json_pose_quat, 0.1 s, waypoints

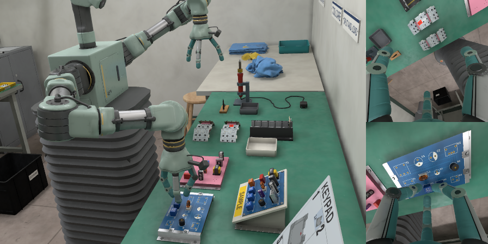R 466 -403 65, 0 0 -100, -74 -67 0, 25, tips 0 -20 146, 17 10 147, -18 11 147. L 417 211 311, 0 0 -100, 0 -100 0, 142, tips 0 82 147, 71 -41 147, -71 -41 147. Base. Camera 753 -1245 637, -27 89 -37, 96 26 -8
{"right": {"position": [0.466, -0.403, 0.065], "rotation": [0.000, -0.913, 0.408, 0.000], "gripper": 0.025, "thumb": [0.000, -0.020, 0.146], "index": [0.017, 0.010, 0.147], "middle": [-0.018, 0.011, 0.147]}, "left": {"position": [0.417, 0.211, 0.311], "rotation": [0.000, 1.000, 0.000, 0.000], "gripper": 0.142, "thumb": [0.000, 0.082, 0.147], "index": [0.071, -0.041, 0.147], "middle": [-0.071, -0.041, 0.147]}, "base": [0.000, 0.000, 0.000]}

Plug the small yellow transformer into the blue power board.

{"right": {"position": [0.489, -0.328, 0.065], "rotation": [0.001, -0.983, 0.182, 0.001], "gripper": 0.026, "index": [0.016, 0.010, 0.147]}, "left": {"position": [0.417, 0.212, 0.311], "rotation": [0.001, 1.000, 0.000, 0.000]}}
